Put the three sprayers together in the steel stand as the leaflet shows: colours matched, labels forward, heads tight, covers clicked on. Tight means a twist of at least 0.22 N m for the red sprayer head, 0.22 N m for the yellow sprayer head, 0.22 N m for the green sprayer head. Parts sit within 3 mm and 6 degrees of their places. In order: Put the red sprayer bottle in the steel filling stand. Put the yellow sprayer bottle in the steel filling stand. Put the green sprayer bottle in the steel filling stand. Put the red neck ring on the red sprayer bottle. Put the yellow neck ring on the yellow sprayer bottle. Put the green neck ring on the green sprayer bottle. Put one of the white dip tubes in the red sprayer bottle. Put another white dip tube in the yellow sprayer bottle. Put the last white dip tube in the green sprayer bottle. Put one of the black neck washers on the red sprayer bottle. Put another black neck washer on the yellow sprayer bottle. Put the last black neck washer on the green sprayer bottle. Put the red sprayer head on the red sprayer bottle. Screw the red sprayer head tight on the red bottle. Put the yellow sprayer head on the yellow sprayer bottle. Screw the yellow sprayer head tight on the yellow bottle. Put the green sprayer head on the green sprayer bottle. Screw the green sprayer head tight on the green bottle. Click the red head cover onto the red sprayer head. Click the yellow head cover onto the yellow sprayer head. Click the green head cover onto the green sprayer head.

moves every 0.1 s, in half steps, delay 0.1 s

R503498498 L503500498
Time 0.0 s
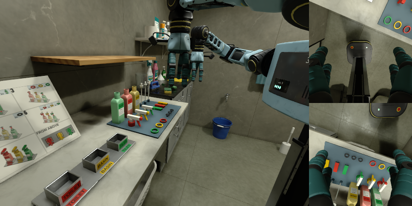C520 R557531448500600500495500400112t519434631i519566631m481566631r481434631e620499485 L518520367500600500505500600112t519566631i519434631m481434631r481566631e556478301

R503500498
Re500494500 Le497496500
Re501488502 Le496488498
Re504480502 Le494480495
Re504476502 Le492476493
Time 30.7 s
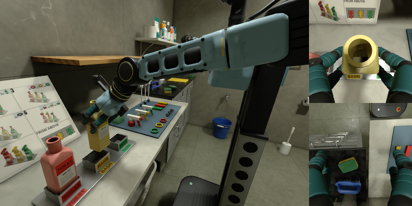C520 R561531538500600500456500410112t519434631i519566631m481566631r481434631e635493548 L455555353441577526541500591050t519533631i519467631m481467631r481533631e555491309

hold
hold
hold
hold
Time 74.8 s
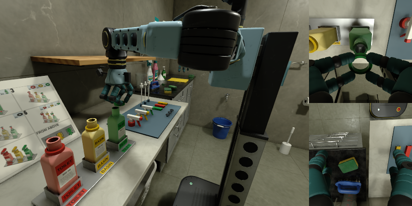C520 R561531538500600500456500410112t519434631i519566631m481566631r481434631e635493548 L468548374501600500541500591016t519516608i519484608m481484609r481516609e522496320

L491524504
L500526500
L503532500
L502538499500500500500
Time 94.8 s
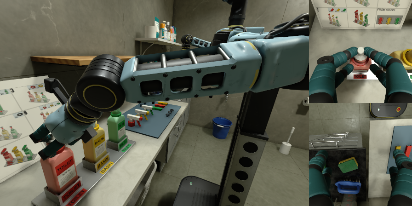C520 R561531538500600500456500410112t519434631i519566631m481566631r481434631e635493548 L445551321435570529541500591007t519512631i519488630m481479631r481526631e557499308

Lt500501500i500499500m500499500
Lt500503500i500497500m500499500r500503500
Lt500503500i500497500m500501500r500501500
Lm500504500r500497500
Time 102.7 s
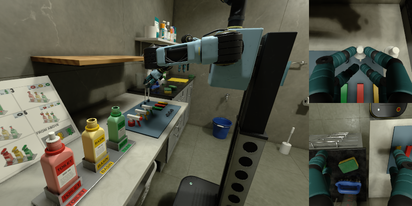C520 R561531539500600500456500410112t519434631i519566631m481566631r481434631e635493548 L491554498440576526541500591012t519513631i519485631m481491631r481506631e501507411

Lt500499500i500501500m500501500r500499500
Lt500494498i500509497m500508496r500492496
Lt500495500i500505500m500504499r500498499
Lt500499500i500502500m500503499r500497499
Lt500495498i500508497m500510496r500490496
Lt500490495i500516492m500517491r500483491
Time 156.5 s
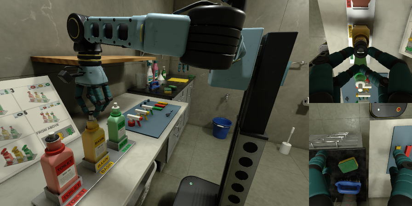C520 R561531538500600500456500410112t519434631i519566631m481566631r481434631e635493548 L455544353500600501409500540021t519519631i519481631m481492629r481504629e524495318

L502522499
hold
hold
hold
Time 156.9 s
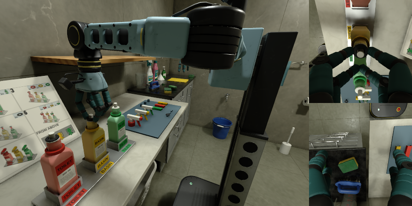C520 R561531538500600500456500410112t519434631i519566631m481566631r481434631e635493548 L455548353500600501409499540021t519519631i519481631m481492629r481504629e524495318

hold
hold
hold
L504498502
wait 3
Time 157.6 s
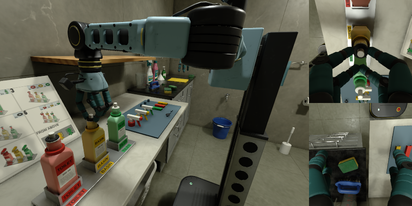C520 R561531538500600500456500410112t519434631i519566631m481566631r481434631e635493548 L455548353500600501409499540021t519519631i519481631m481492629r481504629e524495318

hold
Lt500496499i500507498m500504499r500496498
Lt500499500i500501500m500499500r500499500
Lt500502500i500498500m500498500r500502500
Lt500504500i500496500m500496500r500504500
Lt500509500i500492500m500488501r500515501
Lt500508500i500492500m500487501r500518501
Lt500503500i500497500m500488501r500516501
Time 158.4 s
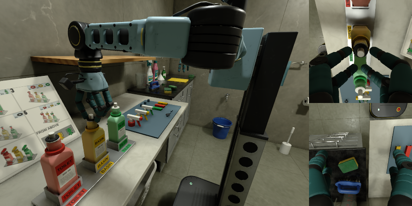C520 R561531538500600500456500410112t519434631i519566631m481566631r481434631e635493548 L455548353500600501409499540034t519525631i519476631m481485630r481512630e524495318

Lt500499500m500493501r500510501
hold
hold
L503472500m500499500
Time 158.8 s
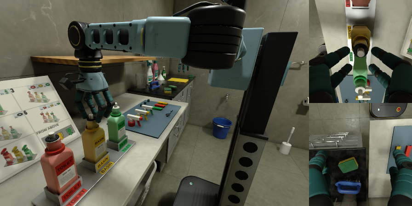C520 R561531538500600500456500410112t519434631i519566631m481566631r481434631e635493548 L455548353500600501409499540036t519526631i519474631m481476631r481524631e524495318

L506446505m500499500r500501500
L526440533
L548450566
L570470595
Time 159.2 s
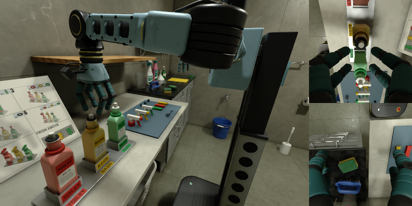C520 R561531538500600500456500410112t519434631i519566631m481566631r481434631e635493548 L457541356499600501408499540036t519526631i519474631m481475631r481525631e524494318

L579482608
L584490615
L585496616
L585506616
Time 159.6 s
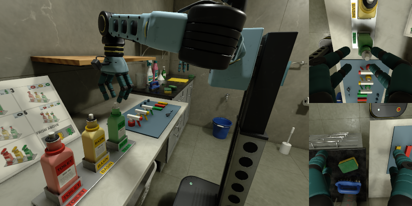C520 R561531538500600500456500410112t519434631i519566631m481566631r481434631e635493548 L469538373499600500408499540036t519526631i519474631m481475631r481525631e524494319

L585518616500500497500e455520530
L583536613e450520537
L580548610e449530545
L578560607e446538552
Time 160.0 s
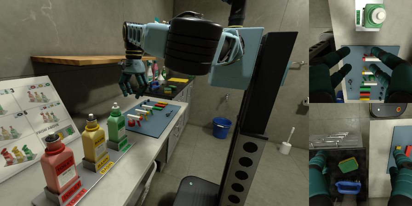C520 R561531538500600500456500410112t519434631i519566631m481566631r481434631e635493548 L482541391499600500408499540036t519526631i519474631m481475631r481525631e517497323

L578564604e445544560
L576568603e445548567
L576568603
L576568603
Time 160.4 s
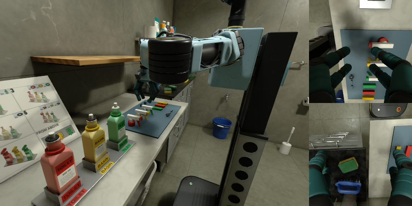C520 R561531539500600500456500410112t519434631i519566631m481566631r481434631e635493548 L494552408500600499408500540036t519526631i519474631m481475631r481525631e508504332

L577568602
L576568600
L576568600
L576568600
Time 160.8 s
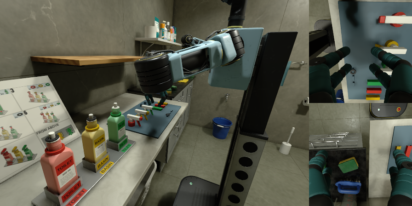C520 R561531539500600500456500410112t519434631i519566631m481566631r481434631e635493548 L506563425500600499408500540036t519526631i519474631m481475631r481525631e501514347

L574568602
L574568602
L572566598
L565558586
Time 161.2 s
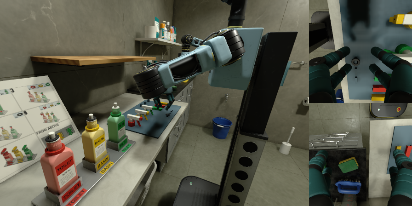C520 R561531539500600500456500410112t519434631i519566631m481566631r481434631e635493548 L518574442500600499408500540036t519526631i519474631m481475631r481525631e498524366

L554548570
L535530544
L517516520
hold
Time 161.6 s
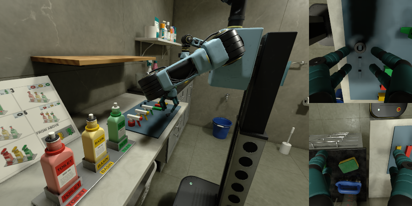C520 R561531539500600500456500410112t519434631i519566631m481566631r481434631e635493548 L526581453500600499408500540036t519526631i519474631m481475631r481525631e501530381

hold
hold
hold
hold
hold
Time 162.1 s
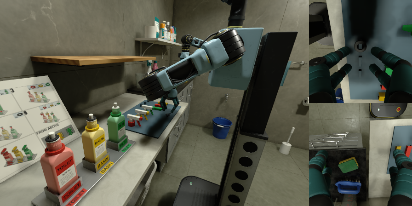C520 R561531539500600500456500410112t519434631i519566631m481566631r481434631e635493548 L526582454500600500408500540036t519526631i519474631m481475631r481525631e501530381

hold
L499500496
hold
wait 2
L502516499
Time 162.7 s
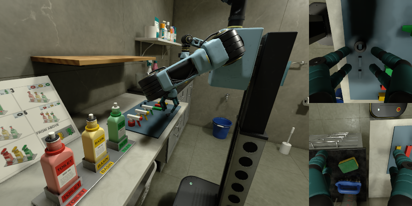C520 R561531539500600500456500410112t519434631i519566631m481566631r481434631e635493548 L526582453500600500408500540036t519526631i519474631m481475631r481525631e501530381

L500530500
L501540502
L503536500
L502524499
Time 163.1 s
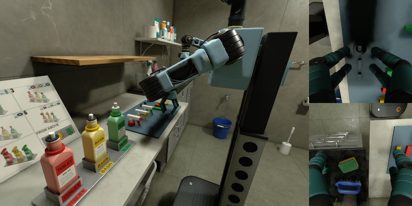C520 R561531539500600500456500410112t519434631i519566631m481566631r481434631e635493548 L526586454500600500408500540036t519526631i519474631m481475631r481525631e502532381

L502512499
hold
hold
hold
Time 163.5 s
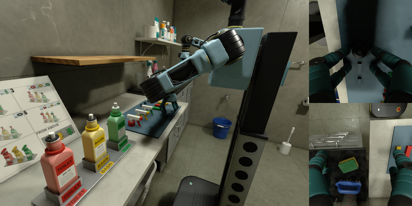C520 R561531539500600500456500410112t519434631i519566631m481566631r481434631e635493548 L526589454500600500408500540036t519526631i519474631m481475631r481525631e502533381

L500500497t500495500i500505500m500505500r500495500
hold
Li500505500r500495500
Lt500495500i500505500m500505500r500495500
Li500505500m500505500r500495500
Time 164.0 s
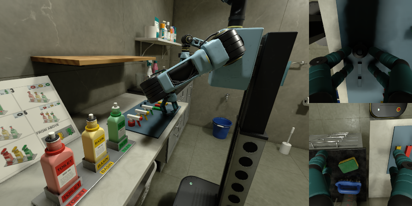C520 R561531539500600500456500410112t519434631i519566631m481566631r481434631e635493548 L526589454500600500408500540029t519521631i519477631m481479631r481522631e502533381

Lt500496500i500506500m500505500r500495500
Lt500495500m500505500r500495500
Lt500501500i500502499m500505500r500495500
Lt500501500m500505500r500495500
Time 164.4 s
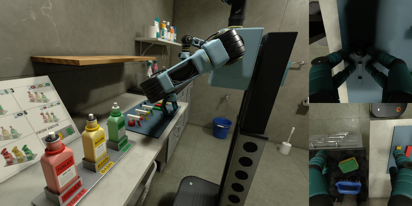C520 R561531539500600500456500410112t519434631i519566631m481566631r481434631e635493548 L526589454500600500408500540024t519518631i519478632m481484631r481516631e502533381

Lm500505500r500495500
Lm500505500r500495500
Li500501500m500499500r500495500
Lm500500499r500494500
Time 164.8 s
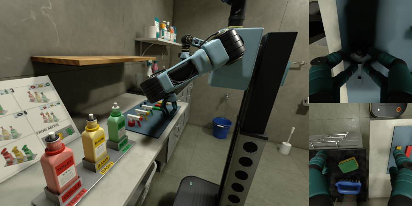C520 R561531539500600500456500410112t519434631i519566631m481566631r481434631e635493548 L526589454500600500408500540025t519519631i519478631m481488631r481512631e502533381

Lm500502500r500499500
Lt500496498i500506498m500508497r500494497
Lt500493498i500511497m500513496r500490495
Lt500491497i500514495m500515493r500487493
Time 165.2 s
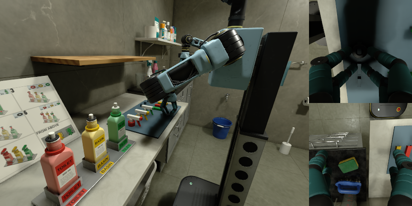C520 R561531539500600500456500410112t519434631i519566631m481566631r481434631e635493548 L526589454500600500408500540024t519518631i519478631m481487632r481509631e502533381

Lm500514494
hold
hold
hold
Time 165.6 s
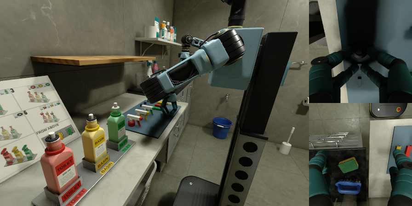C520 R561531539500600500456500410112t519434631i519566631m481566631r481434631e635493548 L526589454500600500408500540021t519517630i519480631m481489631r481508630e502533381

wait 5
L500486497
L499460496
L486434481
L464422454
L444422427
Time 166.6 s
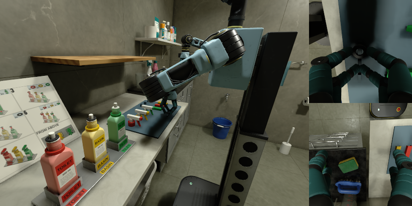C520 R561531539500600500456500410112t519434631i519566631m481566631r481434631e635493548 L525584453500600500408500540021t519517630i519480631m481493630r481504629e501531380

L428426409
L422430401
L420434397e497438391
L420434397
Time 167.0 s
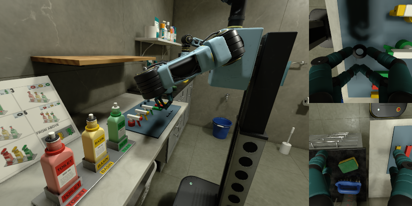C520 R561531539500600500456500410112t519434631i519566631m481566631r481434631e635493548 L515572441500600501408499540021t519517630i519480631m481493630r481504629e498524366

L420434397
L420434397
L419434396
L419436396
